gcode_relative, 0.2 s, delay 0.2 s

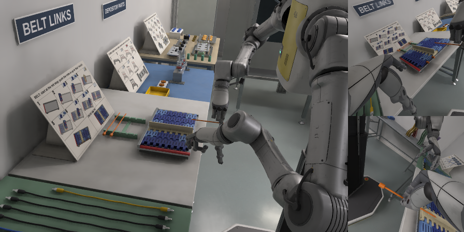R 287 -160 105, -3 0 -100, 3 100 0, 0, tips 17 41 134, 18 57 136, 7 48 72, -11 45 64. L 332 105 125, 0 -26 -97, -93 36 -10, 104, tips 9 10 133, 26 -110 136, 7 -113 135, -11 -44 71. Base. Camera 330 960 729, 13 -87 -48, -98 -18 6

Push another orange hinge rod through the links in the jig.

T1 G91 G1 X-3.7 Y0.3 Z-24.1
